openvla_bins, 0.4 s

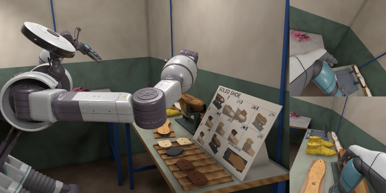R 180 -4 1410, -18 94 30, 30 -24 92, 55, tips 21 7 153, 21 109 155, 9 54 92. L -342 -287 1881, 83 55 -2, 3 -9 -100, 119, tips 21 14 152, 30 -130 154, 6 -130 154. Base. Camera 531, -6 -97 -23

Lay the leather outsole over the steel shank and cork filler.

117 138 134 121 82 95 117 128 128 128 128 128 128 128 128 128 128 128 128 128 128 128 255 128 128 128 128 128 128 128 128 128 128 128 128
